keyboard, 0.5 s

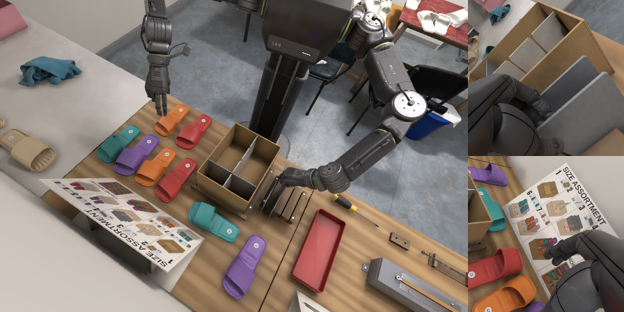R -156 602 545, 0 100 0, -3 0 -100, 81, tips 13 -8 104, 20 86 105, 5 87 105, -8 33 56, -18 33 50. L 280 777 363, 0 100 0, 86 0 -52, 12, tips 12 -26 105, 20 -53 105, 5 -48 105, -8 -34 55, -18 -33 50. Base. Camera 1690, 9 86 51, 99 -11 0

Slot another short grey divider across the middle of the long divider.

L> x12 thumb 0 -8 0 index 0 8 0 middle 0 8 0
